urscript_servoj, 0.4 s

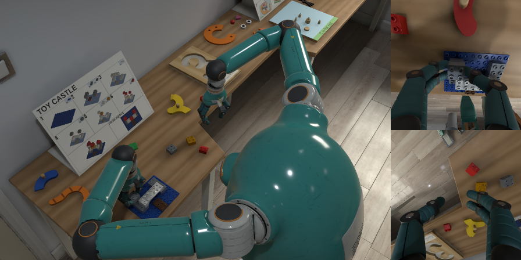R joints 81 84 -65 132 90 -82 15, 366 -251 131, -1 1 -100, 61 79 0, 41, tips 0 -30 145, 12 28 147, -12 28 147. L joints 88 58 -78 108 -99 78 -26, 457 153 54, 1 0 -100, -11 -99 0, 26, tips 0 22 145, 12 -20 147, -12 -21 146. Torso joints 442. Base. Camera -56 599 1195, 32 -55 -77, -86 -52 1
servoj([1.4174, 1.4631, -1.1349, 2.2968, 1.5690, -1.4317, 0.2668]) # right
rq_move(173) # right
set_thumb([0.000, -0.030, 0.145]) # right
set_index([0.012, 0.028, 0.147]) # right
set_middle([-0.012, 0.028, 0.147]) # right
servoj([1.5425, 1.0040, -1.3686, 1.8783, -1.7238, 1.3608, -0.4564]) # left
rq_move(202) # left
set_thumb([0.000, 0.022, 0.145]) # left
set_index([0.012, -0.020, 0.147]) # left
set_middle([-0.012, -0.021, 0.146]) # left
set_torso([0.442])
set_base([0.000, 0.000, 0.0000])

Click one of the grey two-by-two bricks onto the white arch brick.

set_index([0.012, 0.029, 0.147]) # right
set_middle([-0.012, 0.029, 0.147]) # right
servoj([1.5346, 0.9955, -1.3793, 1.8880, -1.7455, 1.3601, -0.4368]) # left
rq_move(233) # left
set_thumb([0.000, -0.001, 0.135]) # left
set_index([0.012, -0.002, 0.140]) # left
set_middle([-0.012, -0.003, 0.140]) # left
